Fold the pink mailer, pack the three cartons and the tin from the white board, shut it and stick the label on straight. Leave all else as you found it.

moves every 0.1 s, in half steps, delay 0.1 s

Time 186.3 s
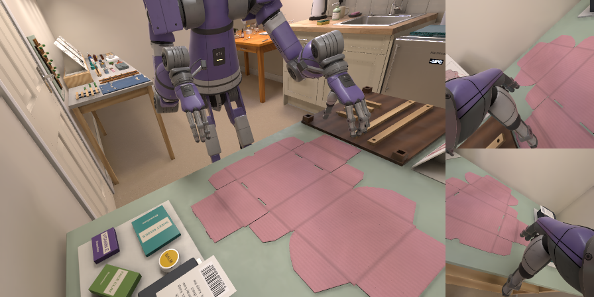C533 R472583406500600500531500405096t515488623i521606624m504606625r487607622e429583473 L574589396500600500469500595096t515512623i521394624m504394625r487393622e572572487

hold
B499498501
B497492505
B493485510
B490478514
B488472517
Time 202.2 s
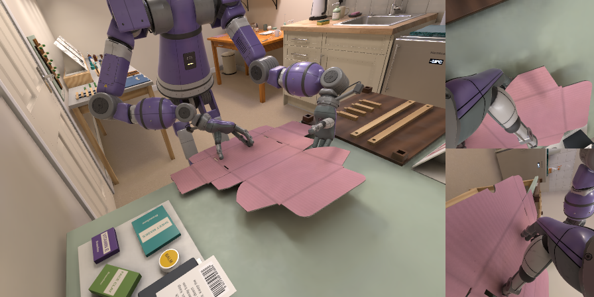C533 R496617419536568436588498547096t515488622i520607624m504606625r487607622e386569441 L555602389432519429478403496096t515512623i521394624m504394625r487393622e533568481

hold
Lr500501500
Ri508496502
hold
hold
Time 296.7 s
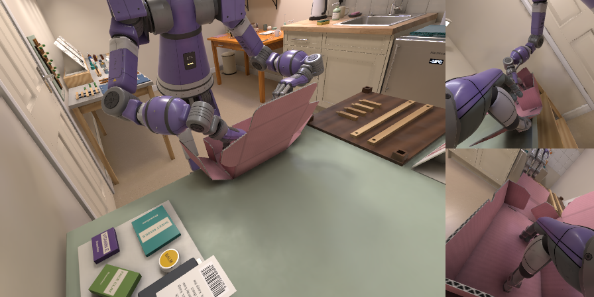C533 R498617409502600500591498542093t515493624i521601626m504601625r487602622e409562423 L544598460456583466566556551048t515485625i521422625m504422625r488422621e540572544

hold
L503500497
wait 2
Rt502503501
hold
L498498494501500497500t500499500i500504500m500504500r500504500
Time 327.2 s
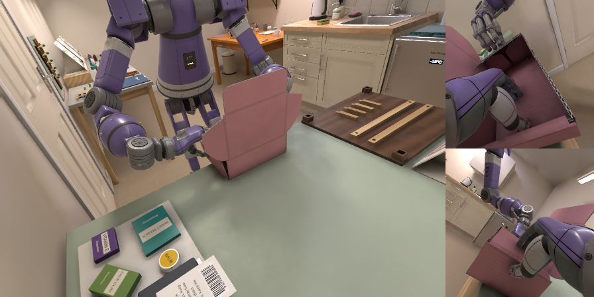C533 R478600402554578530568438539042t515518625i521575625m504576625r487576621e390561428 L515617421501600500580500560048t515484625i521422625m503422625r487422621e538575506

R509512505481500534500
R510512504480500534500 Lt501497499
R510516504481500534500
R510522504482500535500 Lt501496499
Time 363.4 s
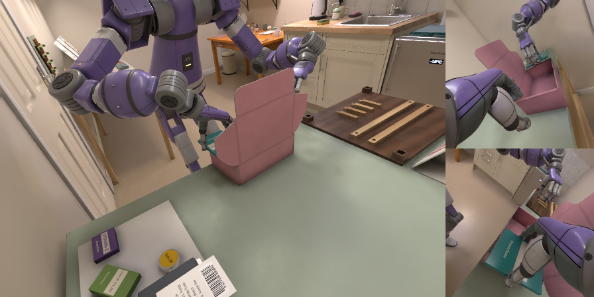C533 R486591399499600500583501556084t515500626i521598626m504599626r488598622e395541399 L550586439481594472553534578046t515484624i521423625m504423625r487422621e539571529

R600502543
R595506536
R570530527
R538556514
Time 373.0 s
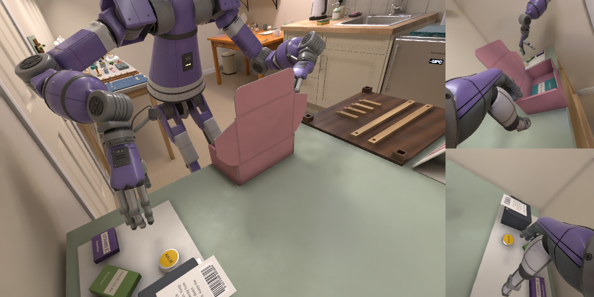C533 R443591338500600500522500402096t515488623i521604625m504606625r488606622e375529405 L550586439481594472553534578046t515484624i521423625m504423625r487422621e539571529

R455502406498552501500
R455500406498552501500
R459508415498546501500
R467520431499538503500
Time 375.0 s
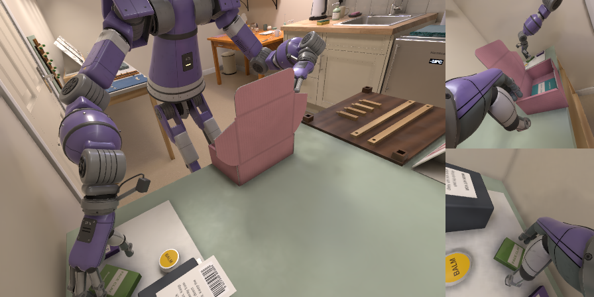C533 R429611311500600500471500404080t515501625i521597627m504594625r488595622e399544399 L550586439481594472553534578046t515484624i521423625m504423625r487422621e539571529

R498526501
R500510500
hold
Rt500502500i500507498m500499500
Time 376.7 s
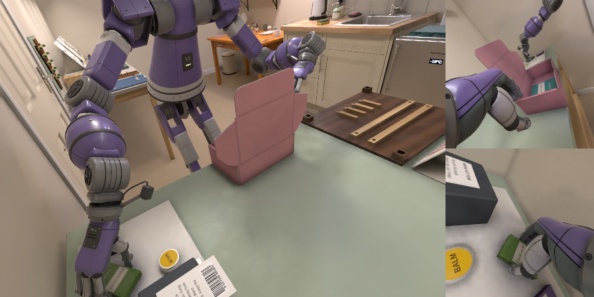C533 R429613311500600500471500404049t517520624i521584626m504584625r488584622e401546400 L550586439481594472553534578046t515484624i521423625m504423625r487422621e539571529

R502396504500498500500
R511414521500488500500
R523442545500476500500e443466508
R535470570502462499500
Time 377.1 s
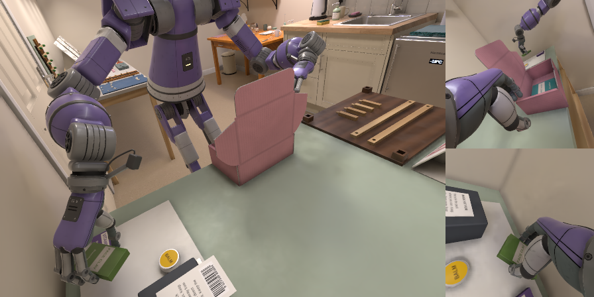C533 R430594313500600499474499403049t517520624i521584626m504584625r488584622e393540399 L550586439481594472553534578046t515484624i521423625m504423625r487422621e539571529

R543488588502452499500
R549498597502446499500t499527493i500487499
R548500595502448499500
R549502597502448499500
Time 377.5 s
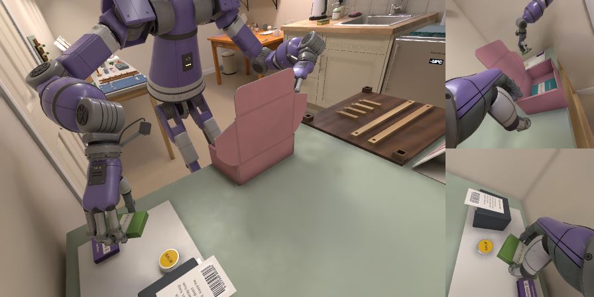C533 R438590329500600499505499400049t517520624i521584626m504584625r488584622e379533403 L550586439480594472553534578046t515484624i521423625m504423625r487422621e539571529

R549502599502446499500
R549502597502446499500
R550500596502446499500
R550500596502446499500
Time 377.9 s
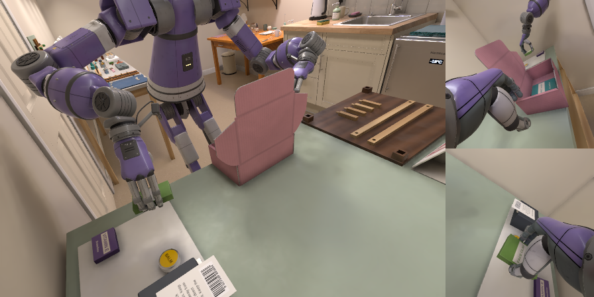C533 R448590349500600499541499409049t516519624i521584626m504584625r488585622e372526406 L550586439481594472553534578046t515484624i521423625m504423625r487422621e539571529

R552500593502446499500
R550502585502448499500
R550500574502448499500
R552500567502446499500
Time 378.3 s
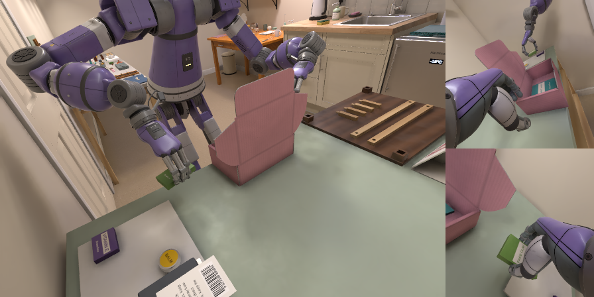C533 R458591368500600500572500431049t516519624i521584626m504584625r488585622e371525407 L550586439481594472553534578046t515484624i521423625m504423625r487422621e539571529

R552500563500446500500
R552500558500448500500
R552498557502450499500e531528487
R552500557502450499500e535526485
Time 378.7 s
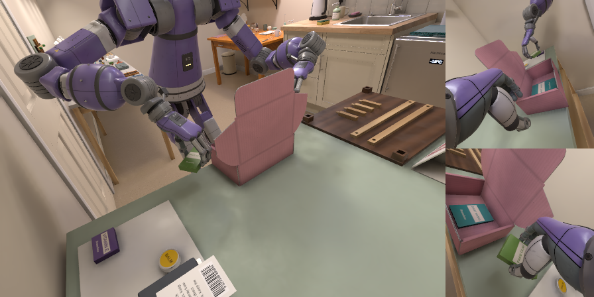C533 R469591382500600499593500463049t516519624i521584626m504584625r488585622e375530406 L550586439481594472553534578046t515484624i521423625m504423625r487422621e539571529

R552500557500448500500
R552500557500448500500
R553500556502448499500
R565500553502448499500
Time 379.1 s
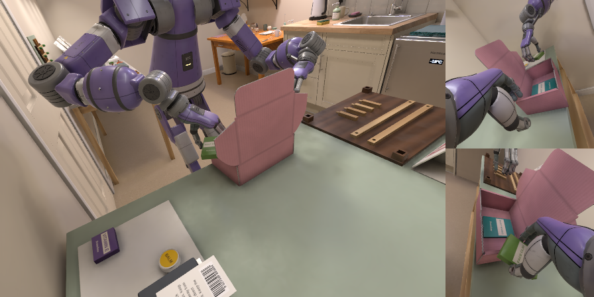C533 R480591394500600500600500499049t516519624i521584626m504584625r488585622e383536403 L550586439481594472553534578046t515484624i521423625m504423625r487422621e539571529

R576500549500450500500
R590500545500450500500
R596504538499454498500
R588518531499460498500t499527492m501486497r501497499
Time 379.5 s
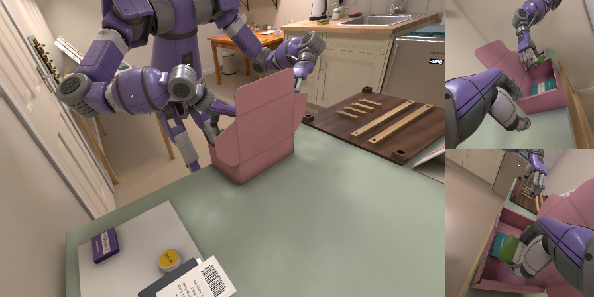C533 R495591404500600500593500536049t516519624i521584626m504584625r488585622e401545399 L550586439481594472553534578046t515484624i521423625m504423625r487422621e539571529

R566536525500470500500
R537560515500482500500
R511576506
R499578503
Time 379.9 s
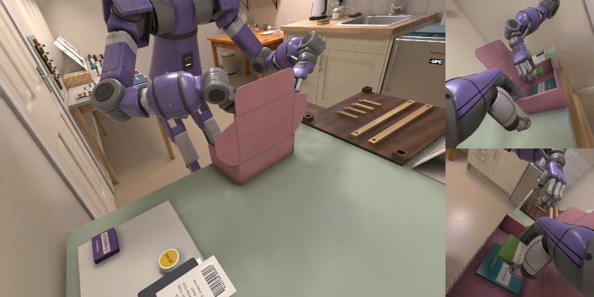C533 R510598409500600500583500556049t515519624i521584626m505584625r488585621e418551400 L550586439481594472553534578046t515484624i521423625m504423625r487422621e539571529

R497562499
R497550499
R498536501
R501520502
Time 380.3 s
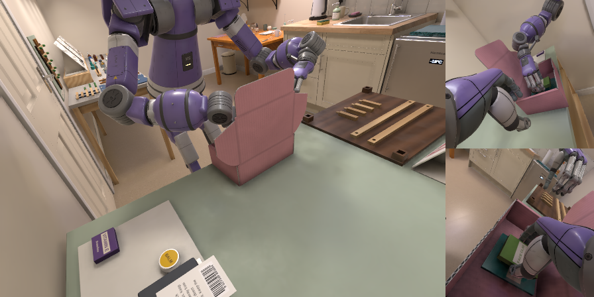C533 R510612409500600500583500556049t515519624i521584626m505584625r488585621e419556404 L550586439481594472553534578046t515484624i521423625m504423625r487422621e539571529

hold
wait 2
Rt500515497i500494500m500493499r500499500
Rt500501500i500501500m500499500r500500501
Rt500499500m500501500r500501500
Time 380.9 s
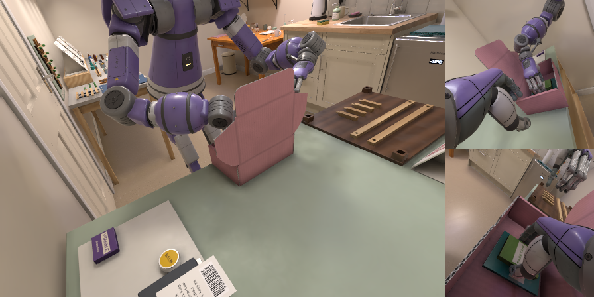C533 R510614410500600500583499556050t515519624i521583626m505583625r488584621e419557404 L550586439481594472553534578046t515484624i521423625m504423625r487422621e539571529

Rt500499500i500502500m500502500r500502500
Rt500499500i500502500m500502500r500503499
Rt500498500i500503500m500503500r500503500
Rt500487500i500510500m500508500r500508500
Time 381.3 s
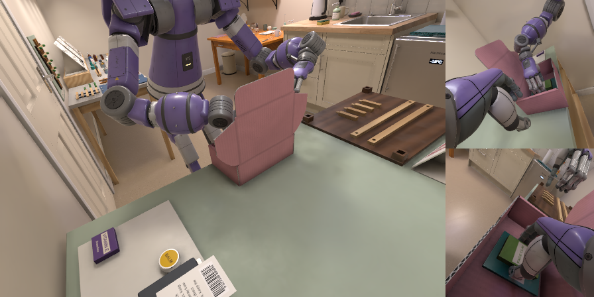C533 R510614410500600500583500556054t515516624i521585626m504586625r488587621e419557404 L550586439481594472553534578046t515484624i521423625m504423625r487422621e539571529

Rt500478500i500518499m500513500r500511500
Rt500471498i500523496m500516500r499513500
R497502499t500472494i500512497m500513500r499513500
Rt500490498i500503499
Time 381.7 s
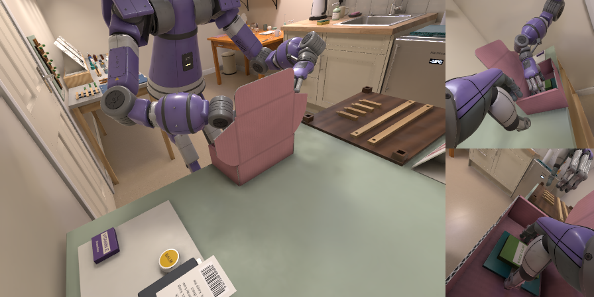C533 R510615410500600500583500556096t515491624i521606624m504601625r488600621e419557404 L550586439481594472553534578046t515484624i521423625m504423625r487422621e539571529

Rt500501501
Rt500506503i500498501m500499500r500499500
Ri500498501r500499500
hold
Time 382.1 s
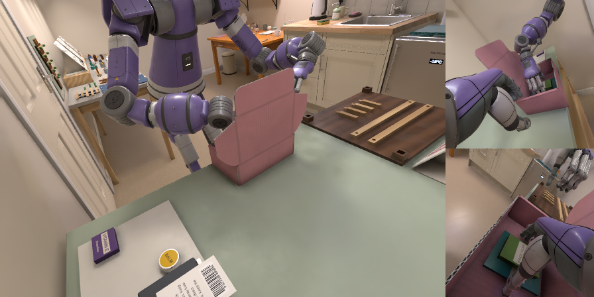C533 R510615410500600500583500556096t515488623i521606624m504605625r488606622e419557404 L550586439481594472553534578046t515484624i521423625m504423625r487422621e539571529

hold
R500494500
R500484500
R500460500
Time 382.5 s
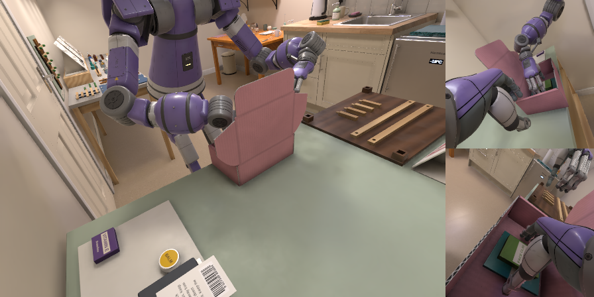C533 R509614410500600500583500556096t515489623i521605625m504605625r488605622e419557404 L550586439481594472553534578046t515484624i521423625m504423625r487422621e539571529

R499432503e493472477
R493412503
R486404502500504500500
R461422490500512500500
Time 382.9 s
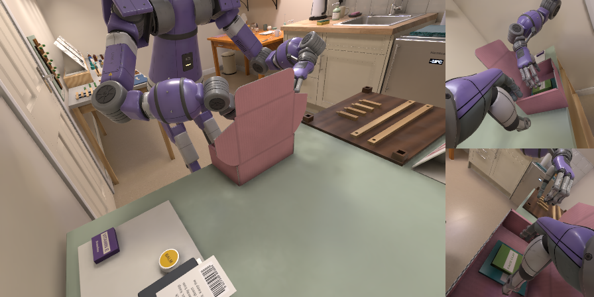C533 R508599410500600500583500556096t515489623i521605625m504605625r488605622e417552401 L550586439481594472553534578046t515484624i521423625m504423625r487422621e539571529

R424458469501524502500
R398488453503534501500
R391496446502540499500
R399498444500542500500
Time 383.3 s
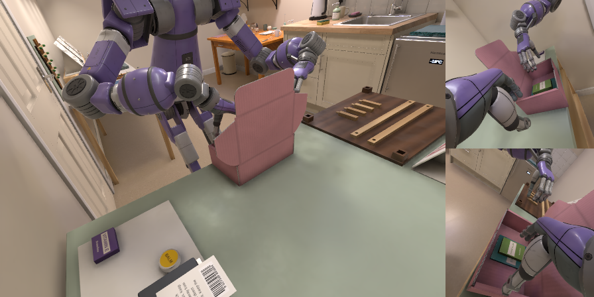C533 R492591403500600500592500539096t515489623i521605625m504605625r488605621e401545399 L550586439480594472553534578046t515484624i521423625m504423625r487422621e539571529

R414500445501546502500
R421502440501550502500
R425502438500552500500
R424500436500552500500
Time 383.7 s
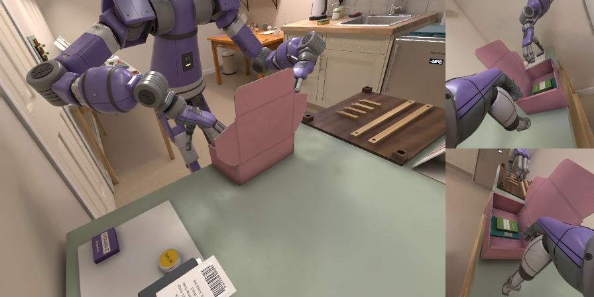C533 R474591391500600500600500506096t515489623i521605625m504605625r488605621e381534403 L550586439480594472553534578046t515484624i521423625m504423625r487422621e539571529

R421500435500552500500
R420500431500550500500
R413500426500548500500
R404500414499548503500
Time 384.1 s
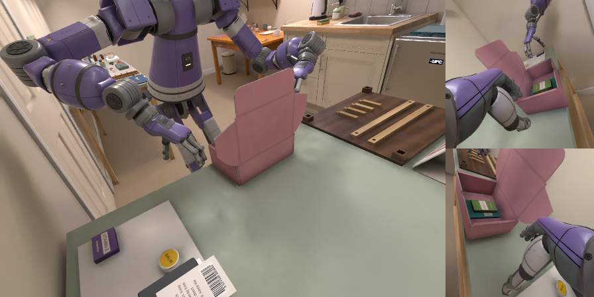C533 R458591377501600500595500469096t515489623i521605625m504605625r488605621e369520407 L550586439480594472553534578046t515484624i521423625m504423625r487422621e539571529

R402502410501546502500
R399502408500544500500
R399502408498544501500
R399500408498546501500
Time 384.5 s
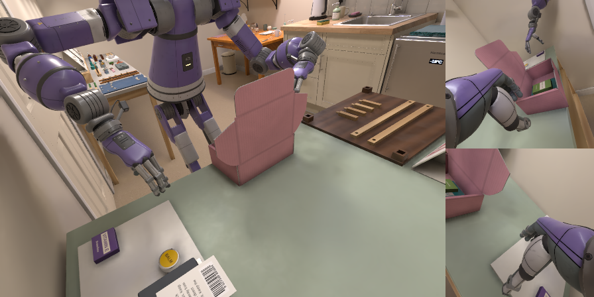C533 R437591358501600500580500440096t515489623i521605625m504605625r488605621e365507410 L550586439481594472553534578046t515484624i521423625m504423625r487422621e539571529

R400502409500544500500
R407508415500540500500
R423522430499534503500
R450524453499524503500
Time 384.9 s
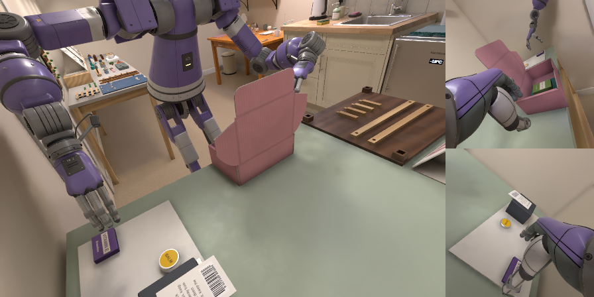C533 R417592340501600501558500418096t515489623i521605625m504605625r487605621e365504410 L550586439481594472553534578046t515484624i521423625m504423625r487422621e539571529

R476514478
hold
hold
hold
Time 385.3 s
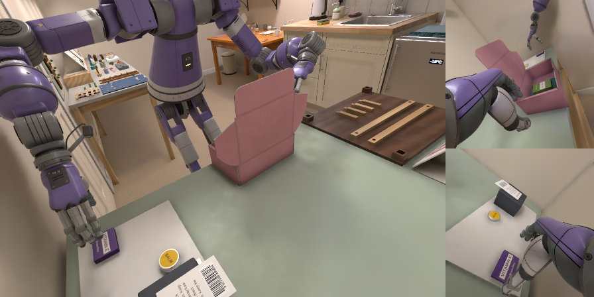C533 R412594336500600500551500414096t515489623i521605625m504605625r488605621e365508410 L550586439481594472553534578046t515484624i521423625m504423625r487422621e539571529

hold
R498534496
R495566493
R493582494
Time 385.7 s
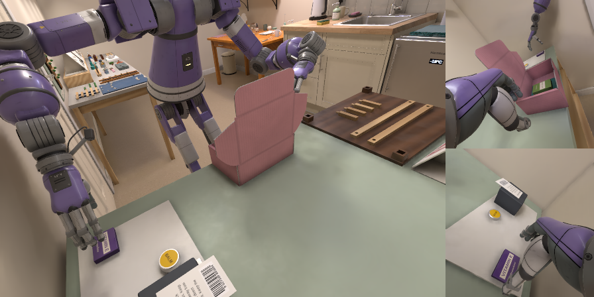C533 R412599335500600500551500414096t515489623i521605625m504605625r488605621e365510409 L550586439481594472553534578046t515484624i521423625m504423625r487422621e539571529

R493572494
R497560499e516544496
R498550501e514534497
R499526498
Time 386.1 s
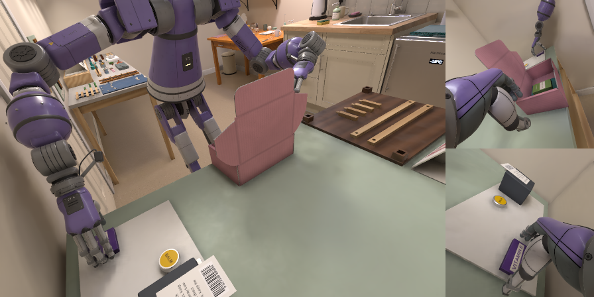C533 R411613335500600500551500414096t515489623i521605625m504605625r488605621e368522408 L550586439481594472553534578046t515484624i521423625m504423625r487422621e539571529

hold
hold
R500502500m499501500
Rt500507501i500495501m499497500r500497500
Rt500513501i500489501m499491500r500491500
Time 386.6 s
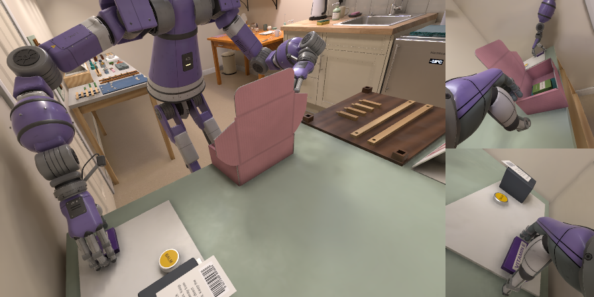C533 R411615334500600500551500414096t515489623i521605625m505605625r488605621e369524408 L550586439481594472553534578046t515484624i521423625m504423625r487422621e539571529

Rt500515501i500487500m500488500r500488500
Rt499513500i500489499m500487500r500488500
Rt499511500i500489500m500487501r500488500
Rt500501500i500500501m500487500r500489500
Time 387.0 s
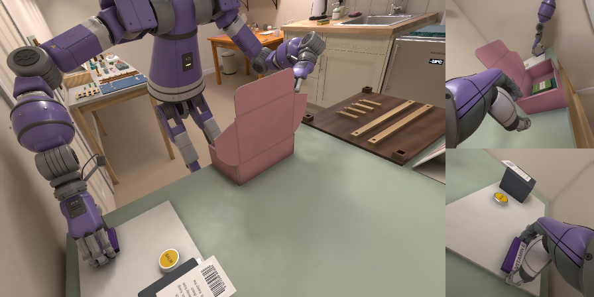C533 R411615334500600500551500414074t515504624i521591625m504595625r488593621e369524408 L550586439481594472553534578046t515484624i521423625m504423625r487422621e539571529

Rt500510500i500495500m500501500r500499500
Rt501525499i500489500m500501500r500499500
Rt501538495i499483499m500498500r500498500
Rt501537494i499480499m500494500
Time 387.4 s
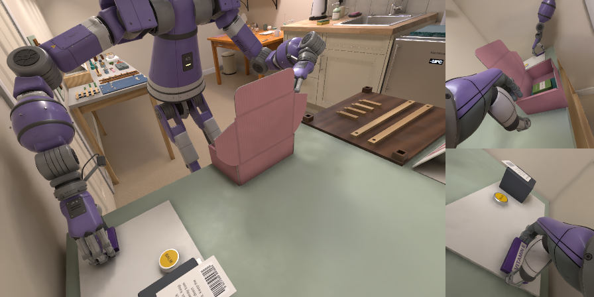C533 R411615334500600500551500414071t516504624i521589625m504590625r487590621e369524408 L550586439481594472553534578046t515484624i521423625m504423625r487422621e539571529

hold
Ri500479499m500493500r501495500
hold
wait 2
R500472500
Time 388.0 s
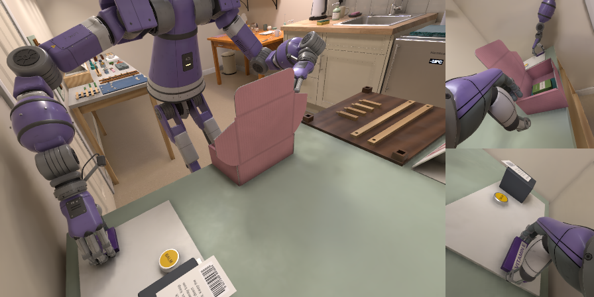C533 R411615335500600500551500414069t516506624i521590625m504591625r487591621e369524408 L550586439481594472553534578046t515484624i521423625m504423625r487422621e539571529

R500438500
R499408498
R505402502500498500500
R522412517500490500500
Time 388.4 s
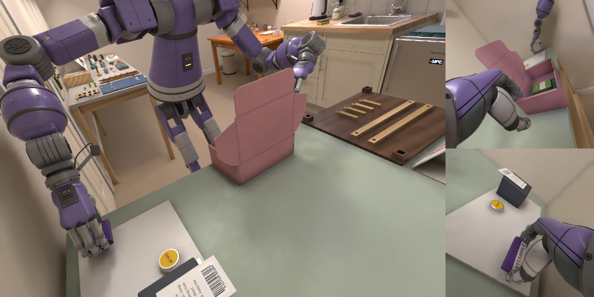C533 R411604335500600500551500414069t516507624i521590625m504591625r487591621e367516409 L550586439481594472553534578046t515484624i521423625m504423625r487422621e539571529

R544436538502482499500
R570468564502470499500
R587490581502462499500
R598500590502458499500t500534495m501492500
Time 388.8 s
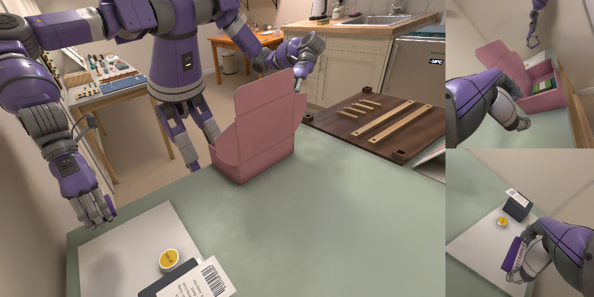C533 R419591342500600500561500421069t516507624i521590625m504591625r487591621e364504410 L550586439481594472553534578046t515484624i521423625m504423625r487422621e539571529

R598500590500458500500
R601502592500456500500
R598500591502456499500
R597500588501456497500
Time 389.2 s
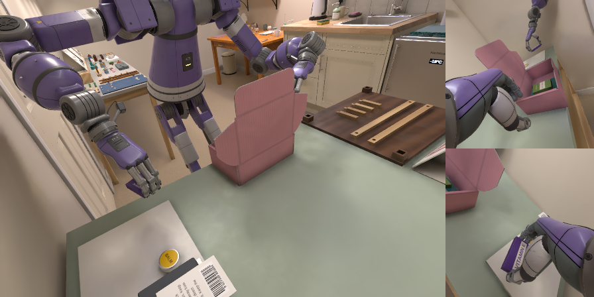C533 R440591361499600500583500444069t515506624i521590625m504591625r488591621e365507410 L550586439481594472553534578046t515484624i521423625m504423625r487422621e539571529

R593500583501458497500
R591500579500456500500
R583500570500454500500e538566482
R579500565502450499500
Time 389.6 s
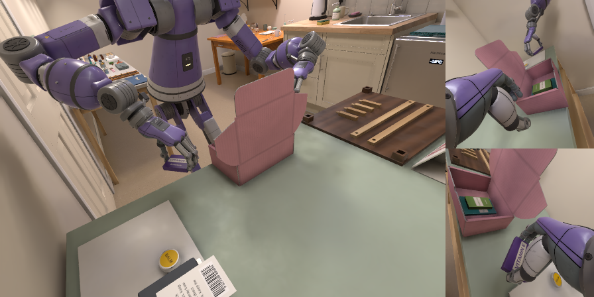C533 R459591378500600500596500472069t515506625i521590625m504591625r488591621e369520407 L550586439481594472553534578046t515484624i521423625m504423625r487422621e539571529

R573500561502450499500
R574502563502450499500
R572500559500452500500
R578500557500452500500
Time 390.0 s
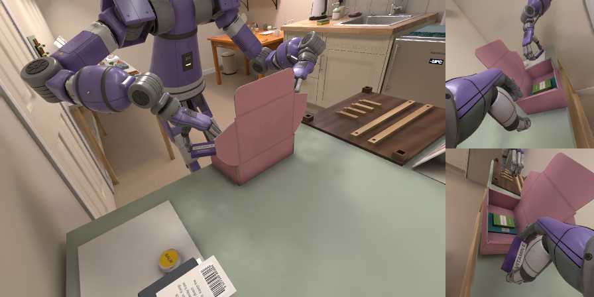C533 R475591392500600500600500508069t515506625i521590625m504591625r488591621e380533403 L550586439481594472553534578046t515484624i521423625m504423625r487422621e539571529

R582500551500456500500
R591502547502460499500
R597502542502464499500
R598506538499470498500
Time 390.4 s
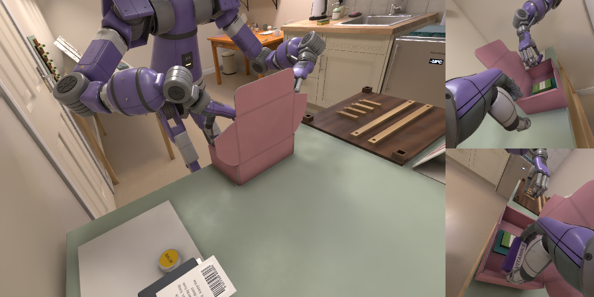C533 R492591403500600500592500539069t515506625i521590625m504591625r488591621e398544400 L550586439481594472553534578046t515484624i521423625m504423625r487422621e539571529

R589516532499474498500
R554542521500484500500
R521566509
R499574503
